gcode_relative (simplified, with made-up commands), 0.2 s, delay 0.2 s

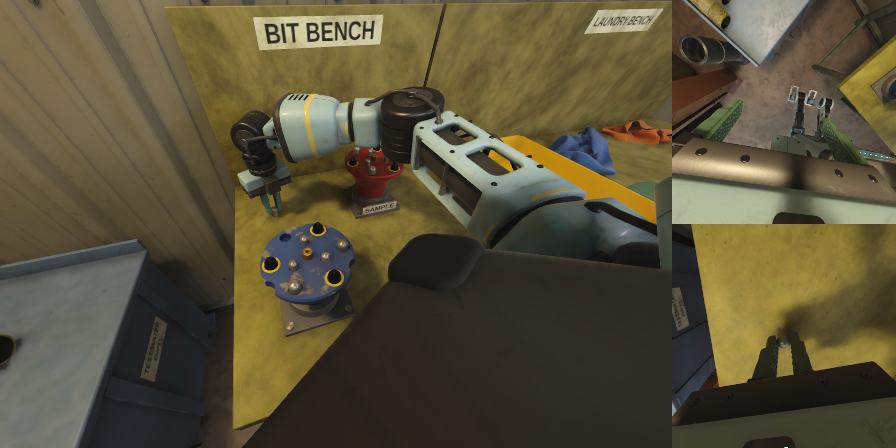R 632 -278 28, 1 0 -100, -15 -99 0, 18. L 315 296 384, 0 0 -100, 0 -100 0, 110. Base. Head -47 46. Camera 192 -59 438, 48 -51 -72, -73 -68 0

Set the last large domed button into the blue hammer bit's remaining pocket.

T1 G91 G1 X-26.2 Y11.6 Z32.2 A0.0 B0.0 C0.0 S0.1
